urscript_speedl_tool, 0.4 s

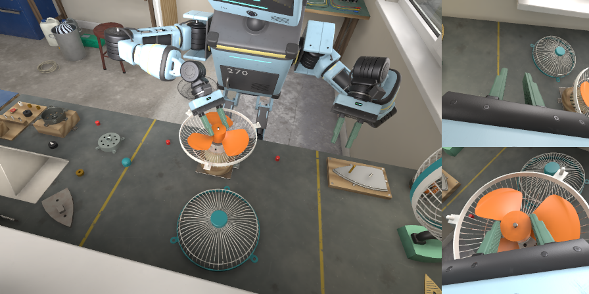R 16 605 600, 43 69 -58, -80 0 -59, 53. L 361 501 460, -30 71 -64, -91 0 42, 30. Base. Camera 797, 3 76 65, 100 -4 0

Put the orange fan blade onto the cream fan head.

speedl(in_tool([0.001, 0.001, 0.001, 0.47, 0.00, -0.46]), a=5) # right
rq_move(156) # right
speedl(in_tool([0.000, 0.000, 0.000, 0.00, 0.00, 0.00]), a=5) # left
rq_move(186) # left
set_base([0.000, 0.000, 0.000])
